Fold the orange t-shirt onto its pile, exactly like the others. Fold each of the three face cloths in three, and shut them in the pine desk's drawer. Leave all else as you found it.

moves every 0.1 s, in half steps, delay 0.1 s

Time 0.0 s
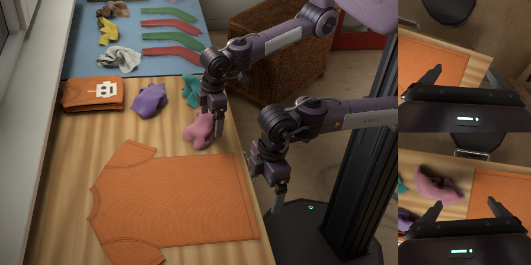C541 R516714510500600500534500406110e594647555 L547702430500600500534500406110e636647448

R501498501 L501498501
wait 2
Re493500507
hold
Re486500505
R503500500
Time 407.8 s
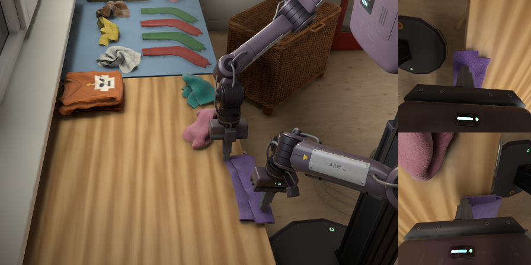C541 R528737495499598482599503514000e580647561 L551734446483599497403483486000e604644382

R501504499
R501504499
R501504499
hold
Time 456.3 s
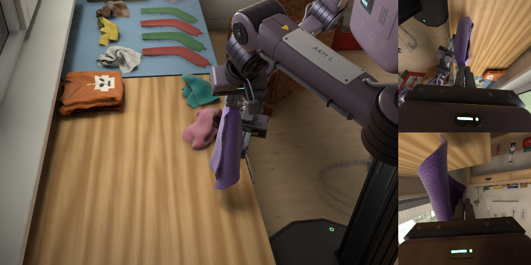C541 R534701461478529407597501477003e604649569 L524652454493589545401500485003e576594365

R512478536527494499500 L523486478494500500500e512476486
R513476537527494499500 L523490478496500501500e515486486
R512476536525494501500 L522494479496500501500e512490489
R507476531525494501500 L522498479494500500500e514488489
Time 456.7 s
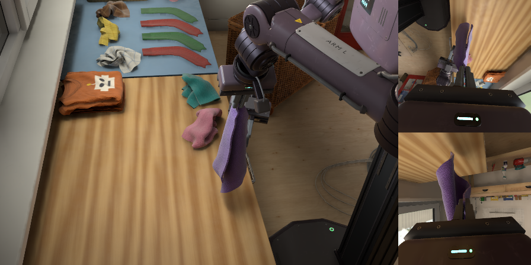C541 R536696468482546413598505482003e603644577 L528650449493590542401499485003e579589362

R508478529527494499500 L522502482494500500500e513488491
R508476529527494499500 L520504484496500501500e514486489
R509478527525494501500 L520504484496500501500
R508476526525494501500 L522504485494500500500
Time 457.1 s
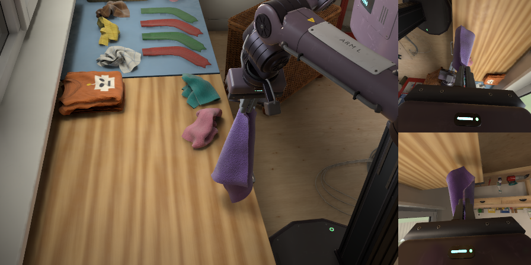C541 R538691475485564425599508488003e598638584 L533651445492592538401498485003e583586359

R508476526527492499500 L523510487493500501500
R506478524527492499500 L522516485
R508480523527494499500 L522518488496500501500
R509480522527494499500 L523520489494500500500
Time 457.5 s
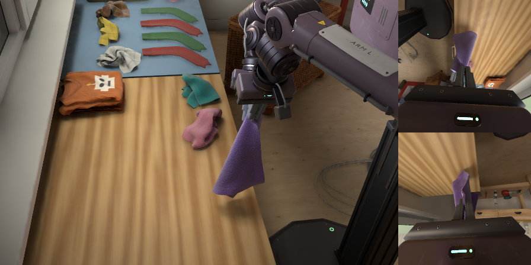C541 R539686481489578439599510495003e590635584 L537654441491593535401496485003e586587357

R508480520525494501500 L523524489494500500500
R506482519525494501500e441490481 L522526491494500503500
R508482517527494499500e431480479 L521528494494500503500
R508482517527494499500e426474476 L523530495496500501500
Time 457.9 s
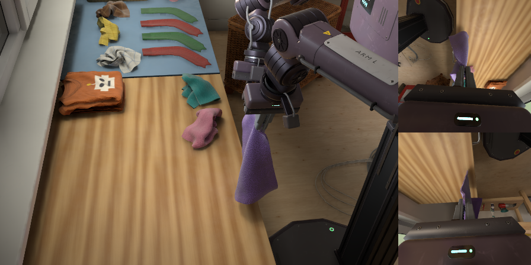C541 R540682485490587452599511500003e582634582 L541658439491595531401495486003e587588357

R507482513526492498500e416456480 L520530498496500501500
R507484510524492499500e404430486 L521530499494500500500
R507484513524494499500e404410483 L520532501494500500500
R507486513524496499500e410404475 L518532502496500501500
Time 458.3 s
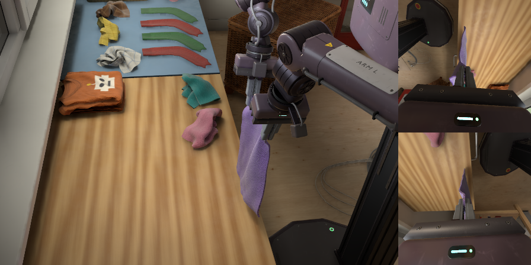C541 R541679488493595470599510507003e564624578 L545665439491596527401494486003e588590356

R507484510524494499500e418402459 L520534503496500501500
R508484509527494499500e424404448 L523536504496500501500
R505488509520496501500e449428455 L518528502496500501500
R503494506e481468480
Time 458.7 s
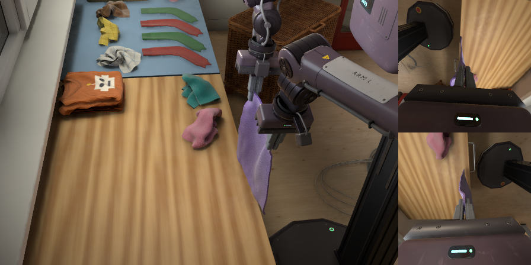C541 R543675490493599490599508513003e544599569 L550674439490597524401494486003e587594357

R503498503503498500500
R503498503
hold
hold
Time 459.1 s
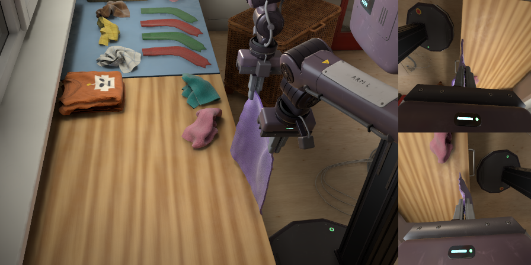C541 R543675491493599492599508514003e543599568 L550675439490597523401493486003e587594357

hold
hold
L501498501
hold
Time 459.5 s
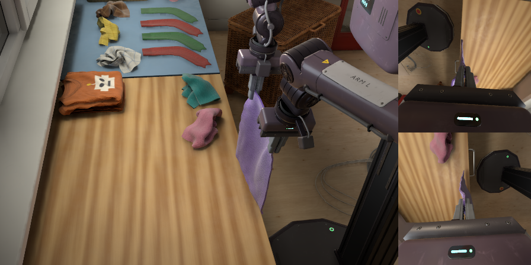C541 R543675491493599492599508514003e543599568 L550675439490597523401493486003e587594357

hold
L501500501
hold
hold
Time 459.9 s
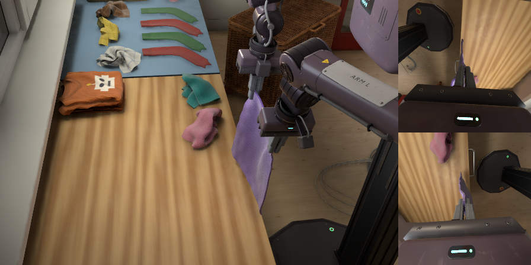C541 R543675491493599492599508514003e543599568 L550675439490597523401493486003e587594358

hold
hold
hold
hold
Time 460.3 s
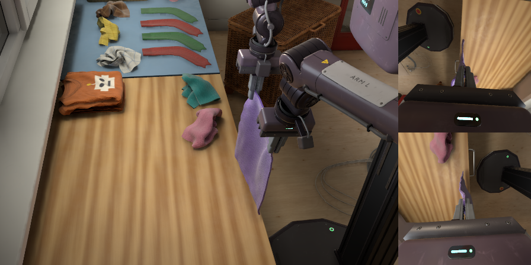C541 R543675491493599492599508514003e543599568 L550675439490597523401493486003e587594358

hold
hold
hold
hold
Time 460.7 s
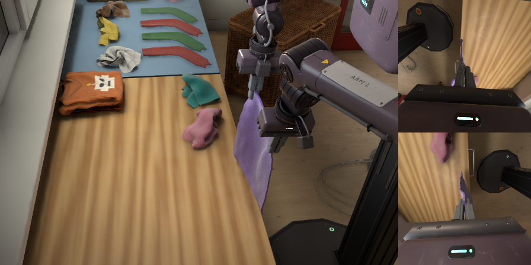C541 R543675491493599492599508514003e543599568 L550675439490597523401493486003e587594358

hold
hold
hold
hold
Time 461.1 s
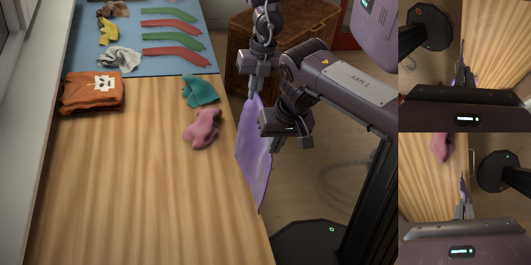C541 R543675491493599492599508514003e543599568 L550675439490597523401493486003e587594358

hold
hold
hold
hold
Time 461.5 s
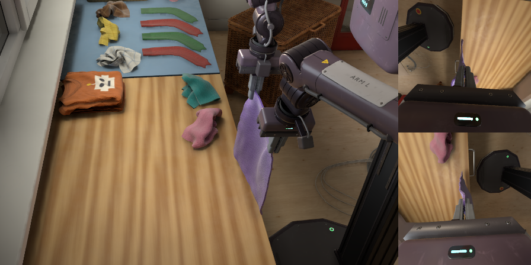C541 R543675491493599492599508514003e543599568 L550675439490597523401493486003e587594358

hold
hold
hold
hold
R520500503496500496500e504490510 L520498498501500499500
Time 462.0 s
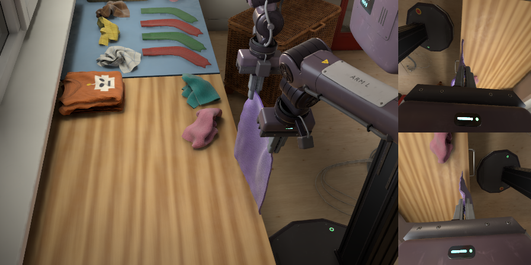C541 R543675491493599492599508514003e543599568 L550675439490597523401493486003e587594358

R535502505493500493500e506480521 L537498496502500496500
R541504506490500493500e511480523 L543498496503500494500
R537506504490500493500e512486524 L540498496503500494500
R528508504492498491500e513496526 L530498497503500494500
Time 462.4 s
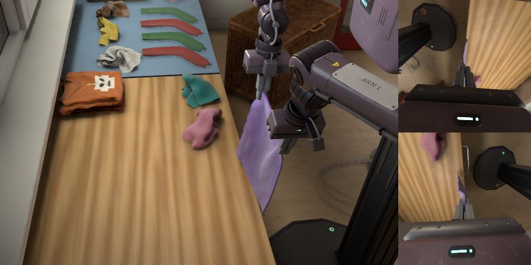C541 R550676492499599486599503513003e545595573 L558675438493597525401497486003e592594355

R520510503492498491500e515502522 L520500498500500494500
R513518505 L513508499
R508524503 L510514502
R508528500 L508524503
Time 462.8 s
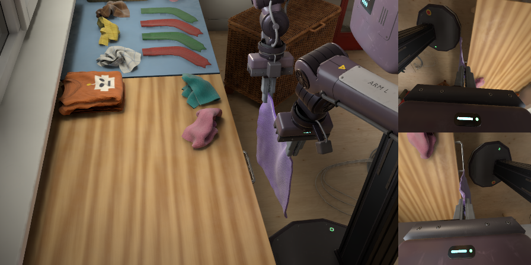C541 R553679492503598483599500514003e547596576 L561676438496597525401500486003e593594354

R508534500 L507534502
R507536502 L506540500
R506536503 L506540500
R504530502 L504532502
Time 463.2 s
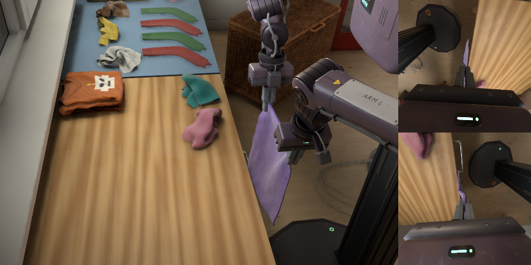C541 R554687492503598483599500514003e548600575 L562684438496597525401500486003e593598355

R501522501 L501524501501500499500
R494514500500500497500 L494516500502500496500
R486508497500500494500 L484508498502500496500
R473504495500500492500 L472504496502500493500
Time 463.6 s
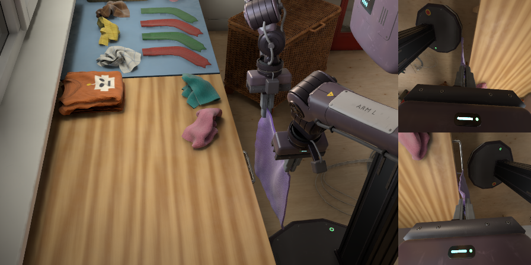C541 R553692492504598483599498514003e549602575 L561689438498597526401502486003e593600356

R463502496500500492500 L462502495502500493500e470492515
R458504496502500493500 L458504496500500492500e468494513
R459506494502500493500 L459504494500500492500
R465508495500500494500 L463508496500500494500
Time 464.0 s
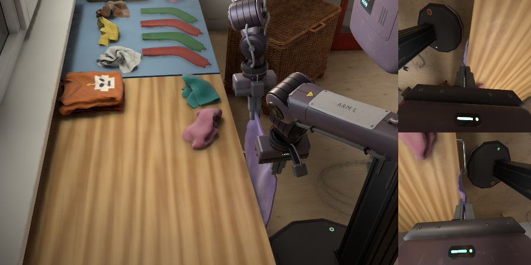C541 R545693491510598484599492514003e547602572 L552690437504596527401508486003e588599358

R468510495499500496500 L466510496500500497500
R469512496500500497500 L469512496500500497500
R468516498502500496500 L468516495502500496500
R468518495500500494500 L468518495500500494500
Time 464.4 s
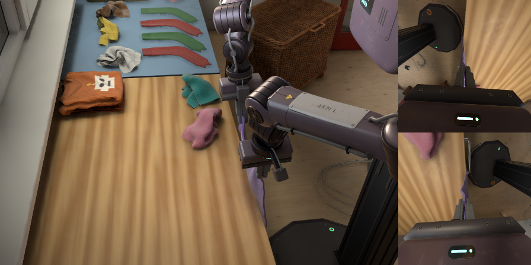C541 R536696490514598484598488514003e544603567 L543693435507596528402512486003e582601362

R468520495e485500470 L465520495
R466522496501500499500e487500471 L465520495500500497500
R463522496 L466522496
R465524495 L466524496
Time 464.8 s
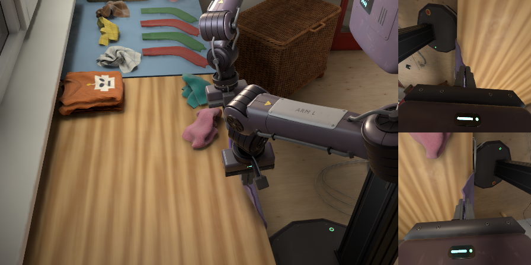C541 R529701488516597485598486514003e542603563 L536698434510596528402514486003e578602366

R465524495 L465526495
R466526496 L465526495
R466526496499500501500 L466524496
R469524496498500504500 L469524496498500504500
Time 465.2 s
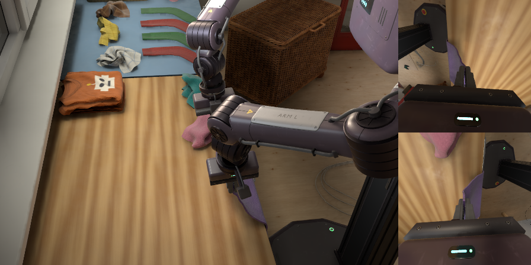C541 R520707487516597485598486514003e541605557 L527704433510596528402514486003e573605371

R470522498 L470524498498500507500
R472522496500500506500 L472522496500500506500
R473524498498500507500 L475522496500500506500
R475524496498500507500 L476524495498500507500
